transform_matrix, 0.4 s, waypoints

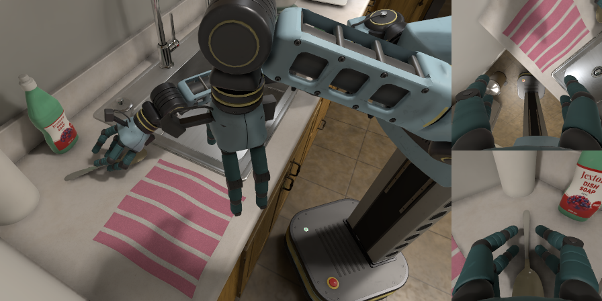R 815 -188 206, 83 7 -56, 9 -100 0, 26, tips 19 -21 131, 19 21 131, -19 22 131, -19 -21 131. L 566 77 419, 0 0 -100, 0 -100 0, 112, tips 19 66 131, 19 -66 131, -19 -66 131, -19 66 131. Camera 652 325 775, -18 -61 -77, -96 29 0
right matrix: 0.555 0.085 0.828 0.815 0.047 -0.996 0.071 -0.188 0.831 0.000 -0.557 0.206; gripper: 0.026; thumb: 0.019 -0.021 0.131; index: 0.019 0.021 0.131; middle: -0.019 0.022 0.131; ring: -0.019 -0.021 0.131
left matrix: 1.000 0.001 -0.001 0.566 0.001 -1.000 0.001 0.077 -0.001 -0.001 -1.000 0.419; gripper: 0.112; thumb: 0.019 0.066 0.131; index: 0.019 -0.066 0.131; middle: -0.019 -0.066 0.131; ring: -0.019 0.066 0.131

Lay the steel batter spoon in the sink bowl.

right matrix: 0.556 0.086 0.827 0.814 0.046 -0.996 0.072 -0.188 0.830 -0.002 -0.558 0.191; index: 0.019 0.021 0.132; middle: -0.019 0.022 0.132; ring: -0.019 -0.021 0.132
left matrix: 1.000 0.001 -0.001 0.566 0.001 -1.000 0.002 0.077 -0.001 -0.002 -1.000 0.419
